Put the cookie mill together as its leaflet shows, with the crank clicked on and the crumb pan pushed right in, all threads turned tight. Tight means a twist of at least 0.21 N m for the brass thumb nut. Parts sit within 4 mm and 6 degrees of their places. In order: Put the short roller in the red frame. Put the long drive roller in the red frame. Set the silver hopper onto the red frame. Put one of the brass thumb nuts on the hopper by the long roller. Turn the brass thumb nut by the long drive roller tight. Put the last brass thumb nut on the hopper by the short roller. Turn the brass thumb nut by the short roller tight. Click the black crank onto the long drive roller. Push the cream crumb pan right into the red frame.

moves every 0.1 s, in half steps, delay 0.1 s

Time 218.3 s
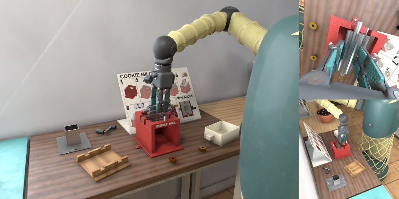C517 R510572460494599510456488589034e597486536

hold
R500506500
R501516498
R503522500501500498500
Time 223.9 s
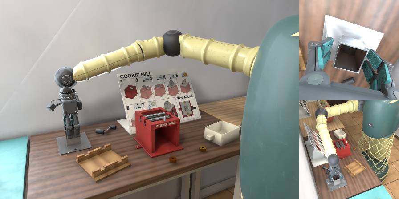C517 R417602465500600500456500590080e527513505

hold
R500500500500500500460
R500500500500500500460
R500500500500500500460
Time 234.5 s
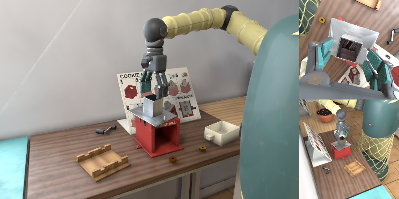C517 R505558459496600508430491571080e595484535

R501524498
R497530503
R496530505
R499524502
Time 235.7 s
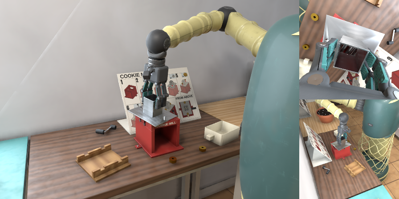C517 R504567459494599511430488571065e593486535

R500500500500500500460
R500500500500500500460
R503502497500500500490
R503502497500500500490
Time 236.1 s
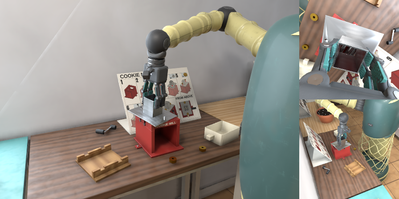C517 R504567459494599511430488571056e593486535

R503502497500500500490
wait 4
R501498498
R500492500497500497500
R502486504494506495500
R505484507491514495500
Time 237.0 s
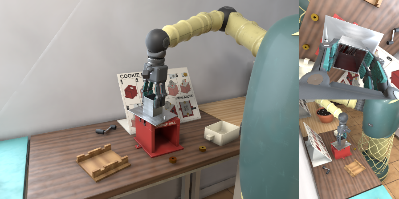C517 R504566460495599510431490571056e593487535

R509482511490520496500
R511482512490526496500
R511486512490528496500e525510508
R511492512493524496500e523512510
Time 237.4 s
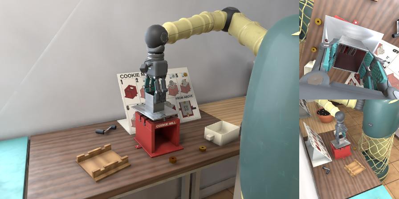C517 R506563463499600503444498583056e598487537

R509494508496518499500
R505492504497512500500
R504494501500506500500
hold
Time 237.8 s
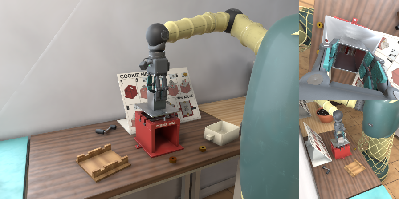C517 R508562464500600499455501589056e602489538

hold
R498498499
hold
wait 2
R498496496
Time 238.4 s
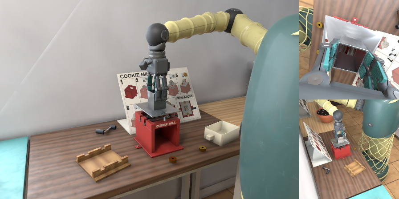C517 R508562464501600500455501589056e602488538

hold
R498498499
hold
hold
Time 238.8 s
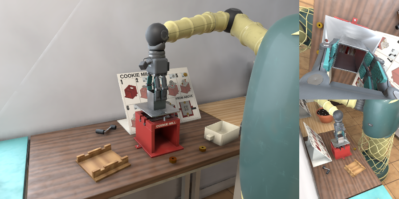C517 R507562464501600500455501589056e602488538

R500504500500502500500
R500512503
R500518503
R502518501
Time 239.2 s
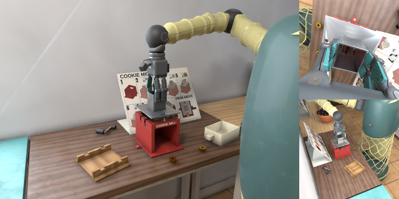C517 R507564465501600500456501590056e602489538

R501516498
R500516497
R498516499
R500512500
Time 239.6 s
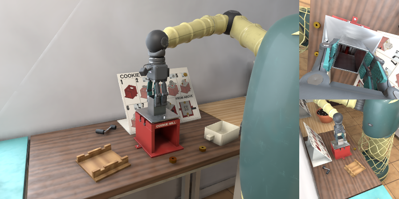C517 R507569465501600500456501590056e601491539

hold
R501500498
R498500499500500500500
hold
R498502499500500500516
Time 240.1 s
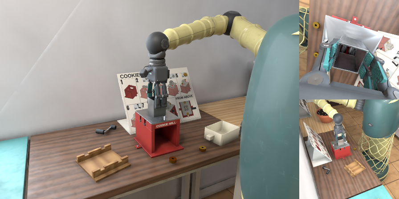C517 R508569465500600499456501590056e601491539

hold
hold
hold
hold
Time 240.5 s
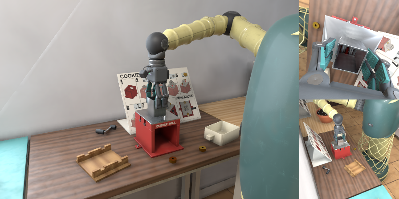C517 R507570465500600499456501590072e601491539

hold
hold
hold
R502500501
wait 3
R500480500
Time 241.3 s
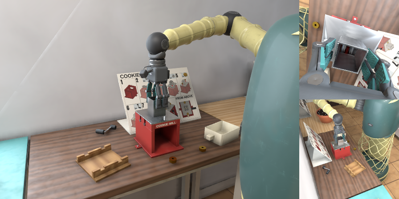C517 R508570465500600499456501590072e601492539

R500460500
R501452498
R501452493500498500500e507486495
R507456477500482500500e497488495
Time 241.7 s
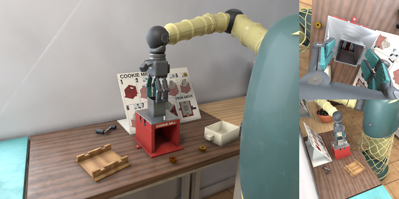C517 R508563465500600499456501590072e603488538

R514462457500464500500
R524480433501452498500
R529500419501446498474
R530520417500444500500
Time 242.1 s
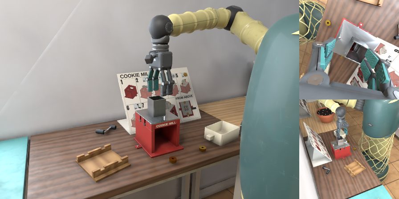C517 R511555456500600500435500576072e600485536

R529534422500444500500e448508492
R528546426500444500500e441520494
R522558432498444499500e438522491
R520568441498444499500e437528493
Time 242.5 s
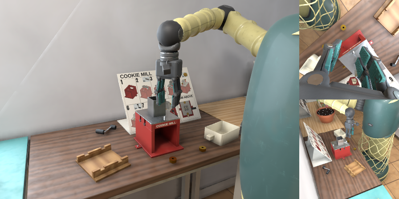C517 R518562439500600501409500542046e589486534

R516574448499444502500e437536493
R514580459499444502500e441546494
R511586470500442500500e444554497
R507588477500442500500e452558500
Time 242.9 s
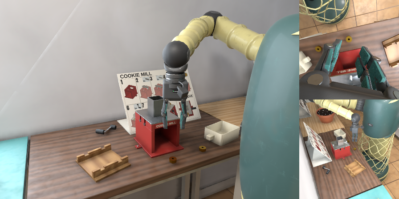C517 R522581426500600501400500493046e571496532

R505586486500448500500
R504572493500460500500
R503552497499476502500
R501526498499490502500
